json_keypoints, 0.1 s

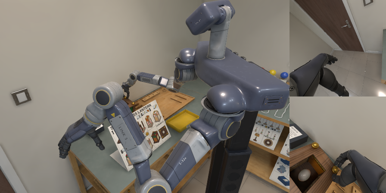R 452 -654 209, -1 0 -100, 77 -63 -1, 28, tips 14 24 124, 24 68 126, 7 67 124, -10 41 58, -22 41 54. L 535 209 504, 0 0 -100, -100 0 0, 96, tips 15 12 123, 21 -106 124, 4 -106 125, -13 -107 122, -28 -104 102. Base. Camera 338 689 963, -3 -87 -49, -100 6 -4
{"right": {"points": [453.1, -653.6, 328.9, 433.3, -638.7, 209.1, 470.3, -669.1, 208.7], "thumb": [14.2, 24.5, 123.9], "index": [23.6, 68.2, 125.5], "middle": [6.5, 66.6, 124.5], "ring": [-10.0, 40.7, 58.3], "little": [-22.0, 40.6, 53.9]}, "left": {"points": [535.7, 209.4, 624.2, 477.4, 209.4, 504.3, 593.4, 209.4, 504.0], "thumb": [15.0, 12.0, 123.1], "index": [21.1, -105.7, 124.2], "middle": [4.0, -106.2, 125.3], "ring": [-12.5, -106.9, 121.6], "little": [-28.1, -104.4, 102.2]}, "base": [0.0, 0.0, 0.000]}

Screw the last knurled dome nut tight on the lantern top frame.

{"right": {"points": [452.4, -653.6, 328.8, 429.5, -644.0, 208.9, 473.5, -663.5, 208.6], "thumb": [15.1, 24.9, 124.8], "index": [23.6, 67.6, 125.5], "middle": [6.5, 67.8, 125.0], "ring": [-10.0, 40.5, 61.8], "little": [-21.0, 39.7, 58.0]}, "left": {"points": [535.3, 209.2, 624.4, 477.1, 209.4, 504.5, 593.1, 209.4, 504.3]}, "base": [-0.1, 0.0, 0.000]}
